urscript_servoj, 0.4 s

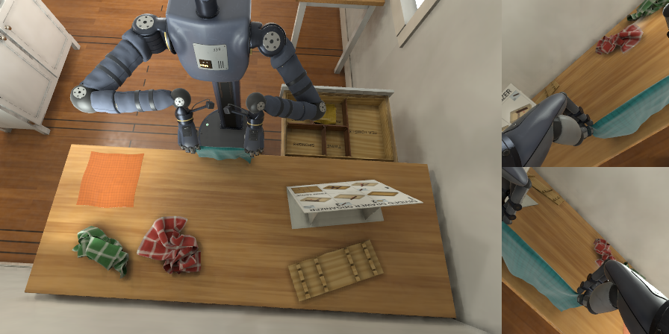R joints 88 35 -96 135 45 -87 93, 424 -59 300, 3 0 -100, 99 16 3, 0, tips 14 37 125, 22 50 126, 4 49 125, -13 47 121, -27 49 109. L joints 38 42 -41 140 32 -106 59, 427 163 299, 0 0 -100, -100 2 0, 0, tips 15 -39 125, 21 -51 126, 4 -48 125, -13 -47 122, -28 -49 109. Torso joints 744. Base. Camera 790 173 1202, -30 0 -95, -4 100 1
servoj([1.5307, 0.6130, -1.6797, 2.3487, 0.7807, -1.5254, 1.6248]) # right
rq_move(255) # right
set_thumb([0.014, 0.037, 0.125]) # right
set_index([0.022, 0.050, 0.126]) # right
set_middle([0.004, 0.049, 0.125]) # right
set_ring([-0.013, 0.047, 0.121]) # right
set_little([-0.027, 0.049, 0.109]) # right
servoj([0.6597, 0.7274, -0.7203, 2.4382, 0.5670, -1.8564, 1.0256]) # left
rq_move(255) # left
set_thumb([0.015, -0.039, 0.125]) # left
set_index([0.021, -0.051, 0.126]) # left
set_middle([0.004, -0.048, 0.125]) # left
set_ring([-0.013, -0.047, 0.122]) # left
set_little([-0.028, -0.049, 0.109]) # left
set_torso([0.744])
set_base([0.000, 0.000, 0.0000])

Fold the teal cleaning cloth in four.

servoj([1.5306, 0.6089, -1.6776, 2.3481, 0.7819, -1.5286, 1.6271]) # right
set_thumb([0.017, 0.053, 0.119]) # right
set_index([0.020, 0.041, 0.121]) # right
set_middle([0.004, 0.045, 0.123]) # right
set_ring([-0.013, 0.048, 0.121]) # right
servoj([0.6551, 0.7343, -0.7147, 2.4420, 0.5707, -1.8543, 1.0267]) # left
set_thumb([0.016, -0.053, 0.120]) # left
set_index([0.021, -0.042, 0.123]) # left
set_middle([0.004, -0.045, 0.124]) # left
set_ring([-0.013, -0.048, 0.122]) # left
set_base([0.000, 0.000, 0.0005])
